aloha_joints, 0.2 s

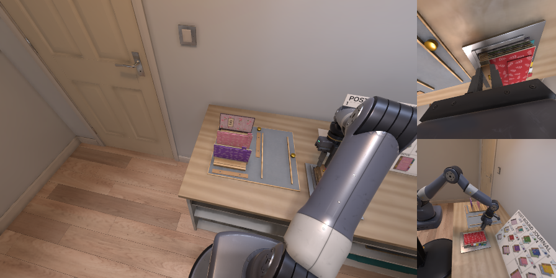R joints 23 60 59 -8 80 -20, 520 -224 74, -35 -1 -94, 1 -100 0, 19. Torso joints 511. Base. Camera 16 170 731, 62 14 -77, 22 -97 0
[0.394, 1.048, 1.027, -0.142, 1.392, -0.354, 0.17, 0.511, 0.000, 0.000, 0.000]

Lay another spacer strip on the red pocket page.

[0.393, 1.067, 1.024, -0.143, 1.375, -0.352, 0.00, 0.511, 0.000, 0.000, 0.000]
